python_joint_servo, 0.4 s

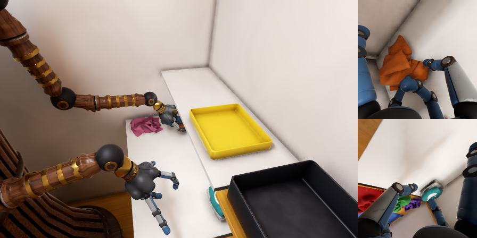R joints 11 -23 -12 124 -8 -69 5, 507 -222 925, 52 -6 -85, 85 -9 53, 52, tips 0 -12 179, 146 0 158, 0 60 179, -146 0 158. L joints 39 10 -41 78 13 -44 81, 779 259 834, 65 -9 -75, -13 -99 0, 50, tips 0 35 179, 139 0 161, 0 -35 179, 26 0 113. Torso joints 577. Camera 395 -660 1615, 30 75 -59, 94 -35 3
right.servo_j([0.198, -0.410, -0.217, 2.162, -0.138, -1.206, 0.092])
right.gripper.move(0.052)
right.move_thumb(0.000, -0.012, 0.179)
right.move_index(0.146, 0.000, 0.158)
right.move_middle(0.000, 0.060, 0.179)
right.move_ring(-0.146, 0.000, 0.158)
left.servo_j([0.675, 0.181, -0.719, 1.356, 0.218, -0.776, 1.422])
left.gripper.move(0.050)
left.move_thumb(0.000, 0.035, 0.179)
left.move_index(0.139, 0.000, 0.161)
left.move_middle(0.000, -0.035, 0.179)
left.move_ring(0.026, 0.000, 0.113)
torso.move(0.577)

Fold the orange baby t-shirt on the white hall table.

right.gripper.move(0.053)
right.move_ring(-0.146, 0.000, 0.157)
left.servo_j([0.670, 0.185, -0.719, 1.341, 0.220, -0.764, 1.424])
left.gripper.move(0.051)
left.move_index(0.140, 0.000, 0.160)
left.move_ring(0.025, 0.000, 0.113)
